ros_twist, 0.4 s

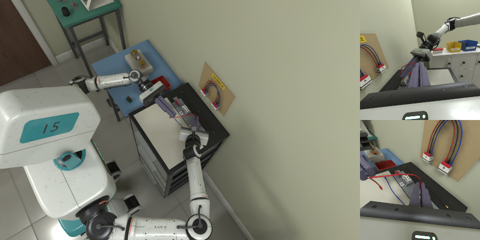R 616 -21 61, 61 62 -50, 72 -70 0, 5. L 510 35 133, 18 -98 -11, -98 -18 0, 3. Base. Camera 191 -350 1128, 30 31 -90, 83 -56 8

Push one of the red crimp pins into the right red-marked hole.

right_twist: {linear: {x: -0.003, y: 0.000, z: -0.019}, angular: {x: -0.02, y: 0.02, z: -0.01}}
right_gripper: {position: 0.000}
left_twist: {linear: {x: 0.000, y: 0.000, z: 0.000}, angular: {x: 0.00, y: 0.00, z: 0.00}}
left_gripper: {position: 0.006}
cmd_vel: {linear: {x: 0.000, y: 0.000}, angular: {z: 0.000}}
